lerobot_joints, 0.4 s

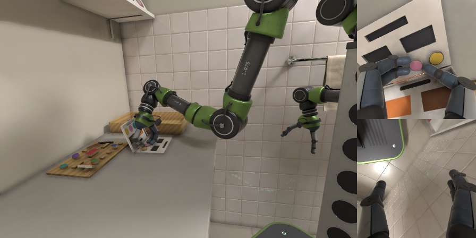R joints 4 -47 136 -1 -110 -4, 175 -226 738, 31 0 -95, 95 0 31, 126, tips 0 -75 146, 12 74 147, -12 74 147. L joints 20 11 100 -42 -105 -105, 474 440 808, 0 0 -100, -32 95 0, 23, tips 0 21 129, 12 -18 131, -12 -19 130. Torso joints 560. Base. Camera -248 741 1130, 81 -52 -26, -56 -83 -5
{"right_j1.pos": 4.0, "right_j2.pos": -47.2, "right_j3.pos": 135.7, "right_j4.pos": -1.3, "right_j5.pos": -110.2, "right_j6.pos": -4.0, "right_grip.pos": 100, "right_thumb_x.pos": 0.0, "right_thumb_y.pos": -74.9, "right_thumb_z.pos": 145.6, "right_index_x.pos": 11.5, "right_index_y.pos": 73.7, "right_index_z.pos": 146.7, "right_middle_x.pos": -11.5, "right_middle_y.pos": 73.7, "right_middle_z.pos": 146.7, "left_j1.pos": 20.1, "left_j2.pos": 11.3, "left_j3.pos": 100.3, "left_j4.pos": -41.8, "left_j5.pos": -105.4, "left_j6.pos": -105.3, "left_grip.pos": 18, "left_thumb_x.pos": 0.0, "left_thumb_y.pos": 21.4, "left_thumb_z.pos": 128.7, "left_index_x.pos": 11.5, "left_index_y.pos": -18.2, "left_index_z.pos": 131.0, "left_middle_x.pos": -11.5, "left_middle_y.pos": -18.6, "left_middle_z.pos": 130.5, "t1.pos": 559.8, "forward.pos": 0.0, "left.pos": 0.0, "turn_left.pos": 0.0}

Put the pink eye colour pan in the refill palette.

{"right_j1.pos": 4.1, "right_j2.pos": -47.2, "right_j3.pos": 135.7, "right_j4.pos": -1.3, "right_j5.pos": -110.2, "right_j6.pos": -4.1, "right_grip.pos": 100, "right_thumb_x.pos": 0.0, "right_thumb_y.pos": -74.8, "right_thumb_z.pos": 145.6, "right_index_x.pos": 11.5, "right_index_y.pos": 73.6, "right_index_z.pos": 146.8, "right_middle_x.pos": -11.5, "right_middle_y.pos": 73.6, "right_middle_z.pos": 146.8, "left_j1.pos": 20.3, "left_j2.pos": 12.2, "left_j3.pos": 102.4, "left_j4.pos": -42.4, "left_j5.pos": -107.6, "left_j6.pos": -107.6, "left_grip.pos": 21, "left_thumb_x.pos": 0.0, "left_thumb_y.pos": 25.1, "left_thumb_z.pos": 128.6, "left_index_x.pos": 11.5, "left_index_y.pos": -20.7, "left_index_z.pos": 130.1, "left_middle_x.pos": -11.5, "left_middle_y.pos": -21.2, "left_middle_z.pos": 130.3, "t1.pos": 559.8, "forward.pos": 0.1, "left.pos": 0.0, "turn_left.pos": 0.0}
